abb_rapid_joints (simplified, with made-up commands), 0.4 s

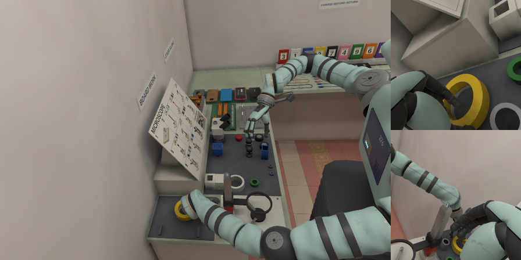R joints 65 70 -51 126 102 -50 46, 406 -72 1102, -16 43 -89, 72 67 19, 47, tips 13 9 104, 18 69 105, 3 69 106. L joints 64 30 -61 50 91 -47 -2, 641 121 846, 0 0 -100, -76 65 0, 17, tips 13 -19 104, 13 -60 105, 5 -37 62. Torso joints 292. Base. Camera 364 610 1681, 30 -73 -62, -95 -29 -12
T_ROB_R: MoveAbsJ [65.0,70.0,-51.1,125.8,102.2,-49.6,45.9], v10, fine, tool0;
T_ROB_R: g_MoveTo 47.1;
T_ROB_R: Set_thumb [12.8,9.4,104.2];
T_ROB_R: Set_index [18.0,69.2,105.5];
T_ROB_R: Set_middle [3.2,69.1,105.5];
T_ROB_L: MoveAbsJ [64.3,29.6,-61.3,49.8,90.6,-47.5,-2.5], v10, fine, tool0;
T_ROB_L: g_MoveTo 16.7;
T_ROB_L: Set_thumb [12.6,-18.8,104.3];
T_ROB_L: Set_index [13.0,-59.5,105.4];
T_ROB_L: Set_middle [5.2,-36.6,62.2];
Set_torso [291.9];
Set_base [0.0,0.0,0.0];

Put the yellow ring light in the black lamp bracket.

T_ROB_R: MoveAbsJ [65.1,70.0,-51.1,125.9,102.1,-49.6,46.0], v10, fine, tool0;
T_ROB_R: g_MoveTo 47.0;
T_ROB_R: Set_thumb [12.6,8.6,104.9];
T_ROB_R: Set_index [18.1,69.0,105.4];
T_ROB_R: Set_middle [3.2,69.7,105.5];
T_ROB_L: MoveAbsJ [64.1,29.3,-61.1,49.1,90.8,-47.2,-3.3], v10, fine, tool0;
T_ROB_L: g_MoveTo 15.5;
T_ROB_L: Set_thumb [12.6,-21.3,104.3];
T_ROB_L: Set_index [12.9,-57.1,105.4];
T_ROB_L: Set_middle [5.1,-36.6,62.3];
